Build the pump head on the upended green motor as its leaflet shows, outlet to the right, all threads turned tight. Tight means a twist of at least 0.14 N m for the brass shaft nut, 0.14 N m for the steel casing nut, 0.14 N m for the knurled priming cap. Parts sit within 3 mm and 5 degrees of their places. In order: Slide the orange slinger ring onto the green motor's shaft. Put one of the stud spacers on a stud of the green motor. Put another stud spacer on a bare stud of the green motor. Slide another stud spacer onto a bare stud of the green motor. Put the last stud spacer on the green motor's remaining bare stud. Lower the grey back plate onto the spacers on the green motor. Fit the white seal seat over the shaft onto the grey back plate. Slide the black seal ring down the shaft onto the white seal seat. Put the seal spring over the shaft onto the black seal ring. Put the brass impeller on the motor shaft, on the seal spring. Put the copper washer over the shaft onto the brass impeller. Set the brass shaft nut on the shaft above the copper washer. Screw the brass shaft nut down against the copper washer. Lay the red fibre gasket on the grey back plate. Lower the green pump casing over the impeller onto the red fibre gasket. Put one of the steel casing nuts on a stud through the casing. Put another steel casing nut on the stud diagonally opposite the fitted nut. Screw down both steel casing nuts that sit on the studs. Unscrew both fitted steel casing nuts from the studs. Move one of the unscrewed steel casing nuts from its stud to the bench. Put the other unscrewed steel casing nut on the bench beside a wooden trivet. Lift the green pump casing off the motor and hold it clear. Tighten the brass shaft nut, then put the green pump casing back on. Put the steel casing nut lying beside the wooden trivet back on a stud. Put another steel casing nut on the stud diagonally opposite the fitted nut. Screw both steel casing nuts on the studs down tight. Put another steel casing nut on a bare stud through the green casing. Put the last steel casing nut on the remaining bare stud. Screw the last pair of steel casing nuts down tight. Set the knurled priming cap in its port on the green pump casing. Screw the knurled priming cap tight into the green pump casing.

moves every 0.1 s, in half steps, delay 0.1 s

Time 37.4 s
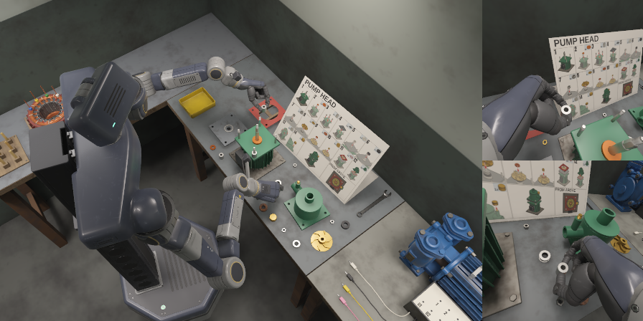C558 R515853439503594534600500491007t518531607i518561609m506545563r490541557l478542551e477808345 L510812508532577445413500450005t515468624i516440626m507455563r490458556l478458551e394795523

L487454458498536499500e519468523
L491482464500530500500
L494516478499518502500
L496536488498508499500
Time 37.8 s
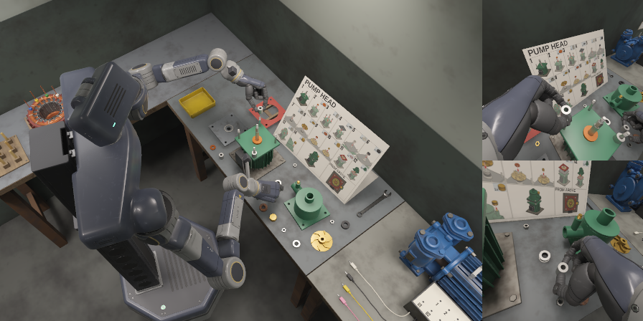C558 R515853439503594534600500491007t518531607i518561609m506545563r490542556l478542551e477808345 L507804500518577439404500472005t515468624i516440626m507455562r490457556l478458551e397789527

L498528495
L499508497500500500500
hold
hold
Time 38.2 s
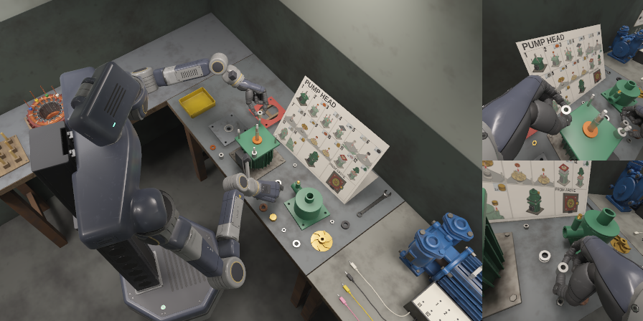C558 R515853439503594534600500491007t518531607i518561609m506545563r490542556l478542551e477808345 L507809499517577438403500474005t515468624i516440626m507455562r490457556l478458551e397792525

L498500499502500501500t503483495
L497504501
L498510499
L498516499
L498524499
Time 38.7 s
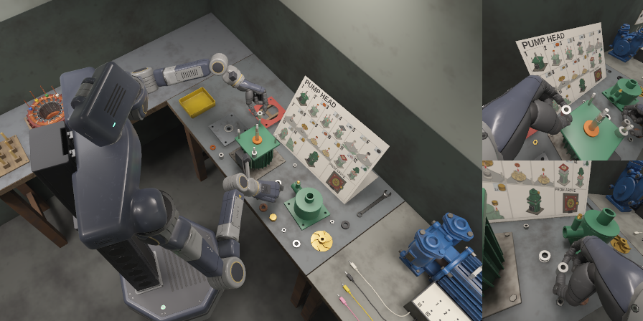C558 R515853439503594534600500491007t518531607i518561609m506545563r490542556l478542551e477808345 L507811499516577438403500474005t516468624i516440626m507455562r490457556l478458551e397792525

L499532497
L499538497
L498540499e497512490
L498540499
